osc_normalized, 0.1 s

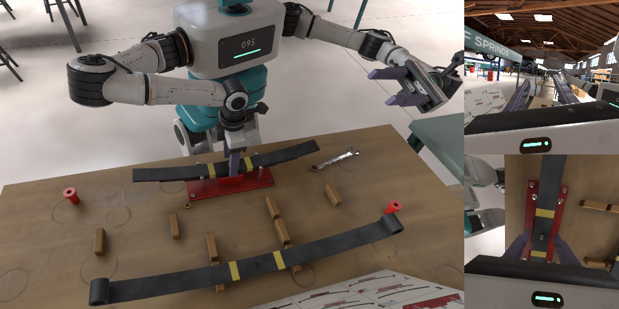R 344 -179 80, -1 0 -100, 95 -32 -1, 66. L 546 82 391, -13 -96 25, -94 20 28, 62. Base. Camera 795 -484 743, -54 37 -75, 54 84 3

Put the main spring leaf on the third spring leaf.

[0.047, -0.013, 0.078, 0.000, 0.000, 0.000, -0.03, 0.000, 0.000, 0.000, 0.000, 0.000, 0.000, 0.02, 0.000, 0.000, 0.000]
